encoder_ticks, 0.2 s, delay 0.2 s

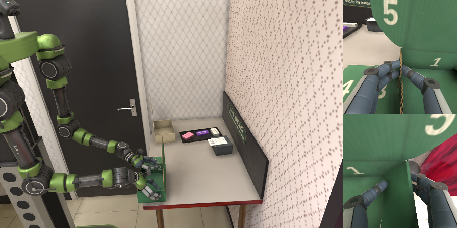R joints -11 -5 90 38 -47 63, 578 -106 909, 71 -9 -69, 2 -99 15, 42, tips 0 -36 145, 12 25 147, -12 22 147. L joints -10 -11 83 89 -31 5, 561 104 916, 93 0 -37, 0 -100 0, 0, tips 0 8 144, 12 -6 146, -12 -6 145. Torso joints 776. Base. Camera 693 -974 1797, -2 89 -45, 100 -1 -6
1922,1996,3068,2482,1515,2760,42,0,-36,145,12,25,147,-12,22,147,1939,1920,2990,3060,1694,2110,0,0,8,144,12,-6,146,-12,-6,145,776,0,0,2048

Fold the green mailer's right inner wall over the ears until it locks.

1877,2007,3054,2321,1523,2842,0,0,-7,136,12,1,138,-12,2,139,1939,1920,2987,3071,1694,2097,0,0,-14,131,12,15,135,-12,14,135,776,0,0,2048
